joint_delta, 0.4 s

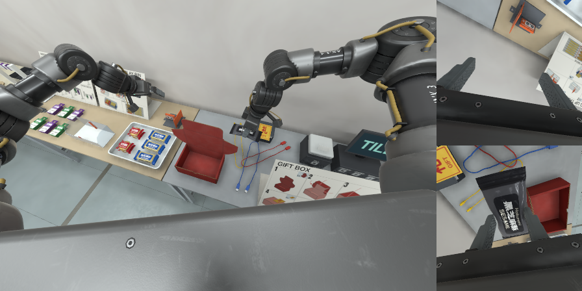R joints 97 29 -109 112 -66 -5 111, 497 -169 284, 9 12 -99, -87 49 -2, 48. L joints 78 41 -73 92 -64 -25 121, 684 252 352, 57 -21 -79, 19 97 -12, 110. Torso joints 938. Base. Camera 118 -7 798, 52 -5 -86, -9 -100 0

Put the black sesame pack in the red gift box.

R510416497642471424689499 L498500499499502499498500 T502
